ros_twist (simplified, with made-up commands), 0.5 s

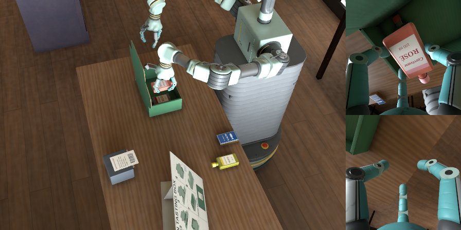R 544 -249 148, 17 9 -98, 5 -100 -8, 61, tips 0 -38 147, 33 19 147, -33 19 147. L 573 81 136, 10 1 -99, 3 -100 0, 62, tips 0 50 147, 29 -18 146, -27 -18 145. Base. Camera 906 1322 1586, -18 -58 -80, -96 29 1

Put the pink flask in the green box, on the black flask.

right_twist: {linear: {x: 0.000, y: 0.000, z: 0.000}, angular: {x: 0.00, y: 0.00, z: 0.00}}
right_gripper: {position: 0.061}
right_thumb: {thumb_x: 0.000, thumb_y: 0.000, thumb_z: 0.000}
right_index: {index_x: 0.000, index_y: 0.000, index_z: 0.000}
right_middle: {middle_x: 0.000, middle_y: 0.000, middle_z: 0.000}
left_twist: {linear: {x: 0.029, y: 0.004, z: -0.114}, angular: {x: 0.00, y: 0.00, z: 0.00}}
left_gripper: {position: 0.047}
left_thumb: {thumb_x: 0.000, thumb_y: 0.000, thumb_z: 0.000}
left_index: {index_x: 0.000, index_y: 0.000, index_z: 0.000}
left_middle: {middle_x: 0.000, middle_y: 0.000, middle_z: 0.000}
cmd_vel: {linear: {x: 0.000, y: 0.000}, angular: {z: 0.000}}
